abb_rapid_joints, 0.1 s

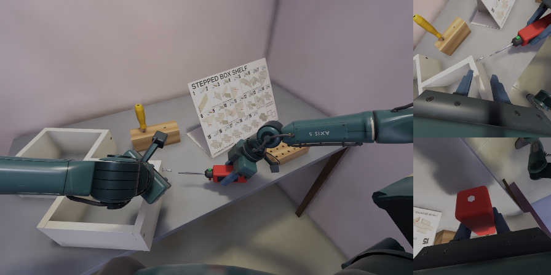R joints 76 66 -105 106 -84 38 147, 437 -227 73, 20 49 -85, -91 42 3, 42. L joints 96 19 -112 119 -137 65 50, 438 -25 176, 57 -26 -78, -78 -47 -41, 40. Torso joints 405. Base. Head -22 42. Camera 107 -31 580, 69 -28 -67, -37 -93 0
T_ROB_R: MoveAbsJ [75.8,65.8,-104.8,106.3,-84.3,37.7,146.8], vmax, fine, tool0;
T_ROB_R: g_MoveTo 41.8;
T_ROB_L: MoveAbsJ [95.5,18.7,-111.5,118.7,-136.7,65.4,50.3], vmax, fine, tool0;
T_ROB_L: g_MoveTo 39.8;
Set_torso [405.1];
Set_base [0.0,0.0,0.0];
Set_head [-21.9,42.0];

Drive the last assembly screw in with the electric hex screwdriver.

T_ROB_R: MoveAbsJ [75.9,65.9,-104.7,106.4,-84.2,37.8,146.8], vmax, fine, tool0;
T_ROB_R: g_MoveTo 32.0;
T_ROB_L: MoveAbsJ [92.2,12.4,-110.0,115.9,-139.6,79.0,66.3], vmax, fine, tool0;
Set_base [0.0,0.2,0.0];
